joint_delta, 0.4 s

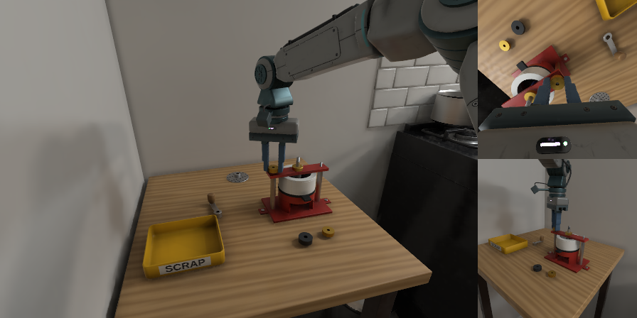R joints 31 46 48 76 -34 73 -133, 654 -38 135, 0 -1 -100, 49 87 -1, 25. Torso joints 453. Camera 123 159 407, 90 -18 -41, -22 -98 -4

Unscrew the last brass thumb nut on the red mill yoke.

R505506512498490504436510
